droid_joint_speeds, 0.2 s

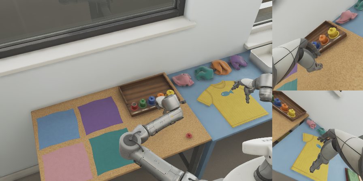R joints 43 71 -12 135 69 -100 58, 548 -331 207, 0 0 -100, 100 0 0, 104, tips 9 -10 133, 25 112 135, 7 113 135, -11 113 131. L joints 81 51 -76 111 53 -77 82, 698 109 102, 1 0 -100, -100 0 -1, 29, tips 15 -28 134, 26 -73 135, 6 -74 135, -11 -44 71. Torso joints 561. Base. Camera -161 619 1338, 64 -25 -73, -38 -93 -2

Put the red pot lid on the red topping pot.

[0.03, 0.01, 0.01, -0.01, 0.03, -0.02, 0.00, 0.00, 0.000, 0.000, 0.000, 0.000, 0.000, 0.000, 0.000, 0.000, 0.000, 0.000, 0.000, 0.000, 0.05, -0.01, -0.10, 0.51, -0.09, -0.26, 0.48, 0.72, 0.000, 0.000, 0.000, 0.000, 0.000, 0.000, 0.000, 0.000, 0.000, 0.000, 0.000, 0.000, -0.013, 0.000, 0.000, 0.00]
